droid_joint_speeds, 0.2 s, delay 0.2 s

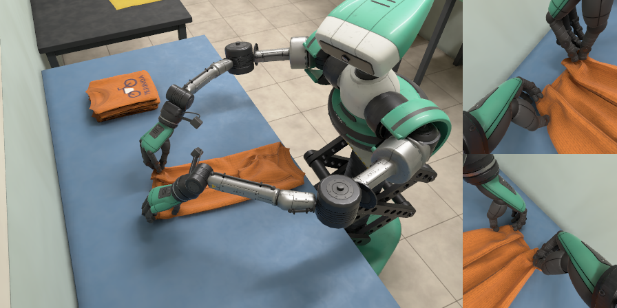R joints 95 32 -71 77 65 -60 26, 710 -80 861, 5 11 -99, 93 35 9, 0, tips 17 41 125, 21 53 126, 4 49 124, -13 47 122, -28 49 109. L joints 105 24 -93 64 79 -47 23, 732 51 819, 3 -9 -100, -91 40 -6, 39, tips 15 -20 125, 21 -74 125, 5 -74 125, -13 -75 121, -27 -77 110. Torso joints 132. Base. Camera 772 727 1753, -23 -64 -73, -94 35 0

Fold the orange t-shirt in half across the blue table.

[0.00, 0.00, 0.00, 0.00, 0.00, 0.00, 0.00, 1.00, 0.000, 0.000, 0.000, 0.000, 0.000, 0.000, 0.000, 0.000, 0.000, 0.000, 0.000, 0.000, 0.000, 0.000, 0.000, 0.00, 0.03, -0.01, 0.05, -0.02, 0.00, 0.03, 0.71, -0.005, -0.025, -0.003, 0.000, 0.021, 0.000, -0.003, 0.020, 0.000, 0.000, 0.020, 0.000, 0.000, 0.015, 0.000, 0.000, 0.000, 0.000, 0.00]
